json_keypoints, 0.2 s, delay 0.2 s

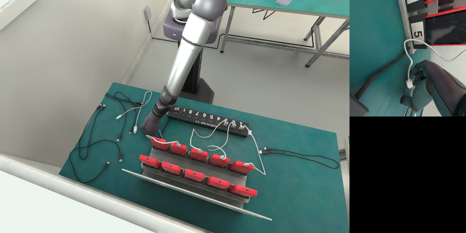R 613 -57 3, -4 -63 -77, 98 10 -14, 10, tips 18 29 107, 18 64 108, 6 43 74, -10 40 66, -21 39 59. Base. Camera 865 214 754, -42 -18 -89, -29 96 -6
{"arm": {"points": [617.9, 19.0, 96.1, 598.2, -58.3, 5.2, 627.6, -55.2, 1.0], "thumb": [17.5, 29.0, 106.8], "index": [17.7, 64.4, 107.8], "middle": [6.4, 43.2, 73.8], "ring": [-10.0, 40.2, 66.0], "little": [-21.4, 39.1, 59.2]}, "base": [0.0, 0.0, 0.000]}

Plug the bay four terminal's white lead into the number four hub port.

{"arm": {"points": [620.0, 19.9, 97.4, 600.1, -56.4, 5.8, 628.0, -53.3, 1.5], "thumb": [17.5, 31.8, 106.3], "index": [17.8, 62.6, 107.7], "middle": [6.4, 43.3, 73.7], "ring": [-10.1, 40.2, 65.8], "little": [-20.7, 38.4, 58.6]}, "base": [0.2, -0.1, 0.000]}
